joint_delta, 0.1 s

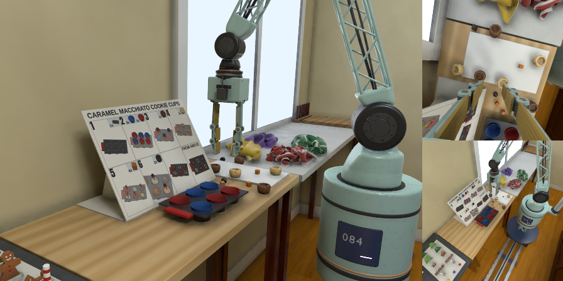R joints 76 15 138 4 28 95, 154 -448 105, 3 1 -100, -10 100 0, 55. Torso joints 13. Base. Camera 1216 133 397, -84 -50 -21, -52 85 2

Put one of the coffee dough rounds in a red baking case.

R506524467455510532500 B500500500
